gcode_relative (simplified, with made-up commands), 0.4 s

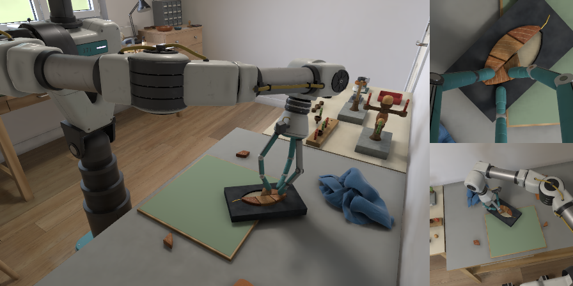R 583 120 49, -2 -30 -95, -83 53 -15, 23, tips 0 -18 199, 16 9 200, -16 9 200. Camera 754 -455 515, -46 73 -50, 85 53 0

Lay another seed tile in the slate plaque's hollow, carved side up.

G91 G1 X-1.9 Y1.9 Z17.6 A0.2 B0.8 C1.7 S41.0
M100 (thumb) 0.0 -8.1 0.0
M100 (index) 7.4 4.8 -0.4
M100 (middle) -7.1 4.1 0.0
